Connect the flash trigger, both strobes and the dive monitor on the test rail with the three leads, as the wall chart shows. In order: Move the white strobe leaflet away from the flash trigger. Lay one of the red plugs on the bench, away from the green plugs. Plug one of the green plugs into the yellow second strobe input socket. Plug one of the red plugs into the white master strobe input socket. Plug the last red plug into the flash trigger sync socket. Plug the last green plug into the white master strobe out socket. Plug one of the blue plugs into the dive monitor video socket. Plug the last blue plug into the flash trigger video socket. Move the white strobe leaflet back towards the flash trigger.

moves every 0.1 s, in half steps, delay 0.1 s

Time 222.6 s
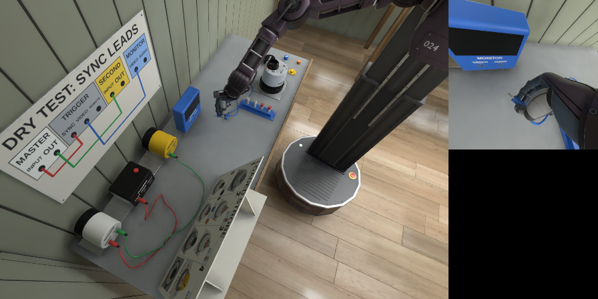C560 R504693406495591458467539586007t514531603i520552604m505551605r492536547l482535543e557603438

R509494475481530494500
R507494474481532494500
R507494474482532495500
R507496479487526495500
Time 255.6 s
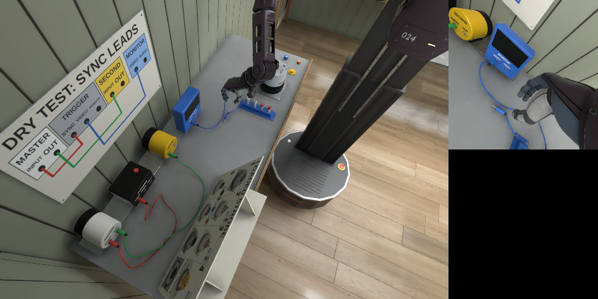C560 R515682418498600496408500540024t513521604i520558605m505558605r492534556l482533550e541592459

B490498503
hold
hold
hold
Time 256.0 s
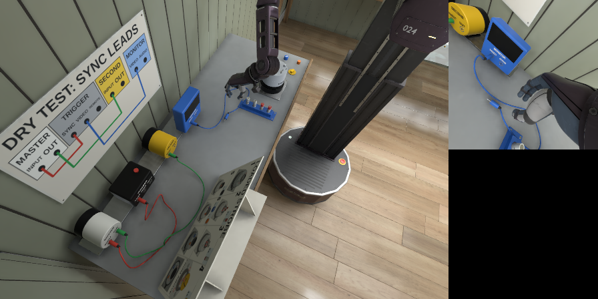C560 R517682422498600496408500539024t513521604i520558605m505558605r492534556l482533550e543593463

hold
hold
hold
hold
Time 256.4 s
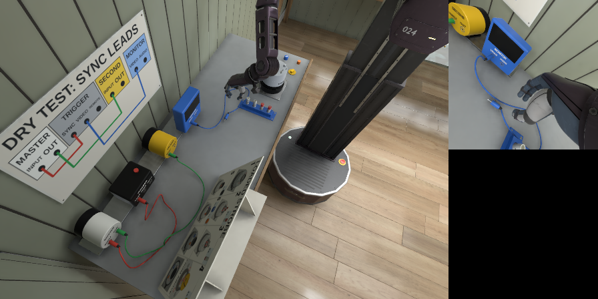C560 R517682422499600496408500539024t513521604i520558605m505558605r492534556l482533550e543592463

hold
R494522506
R491542513
R491544513
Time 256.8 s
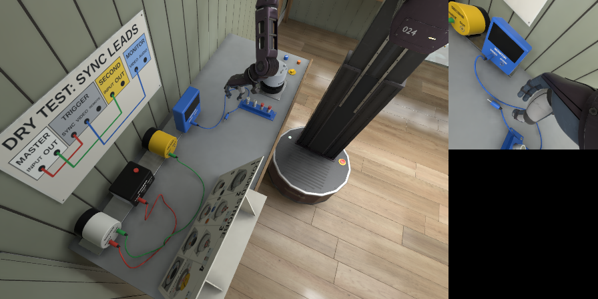C560 R516684422499600497408500539024t513521604i520558605m505558605r492534556l482533550e543593463

R492534510
R494522506
R497512505
hold
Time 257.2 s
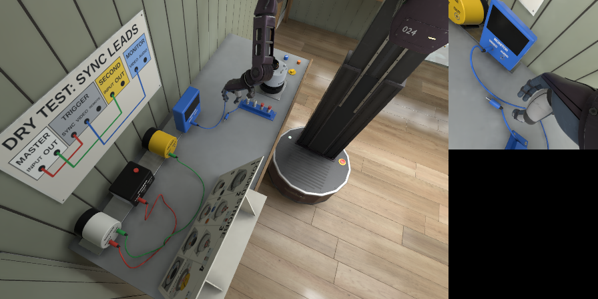C560 R514692425499600497408500539024t513521604i520558605m505558605r492534556l482533550e543597461

hold
hold
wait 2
R497516489t500504500i500498500m500498500
R494532478t502519495i499491498m500491497r500500498l500500498
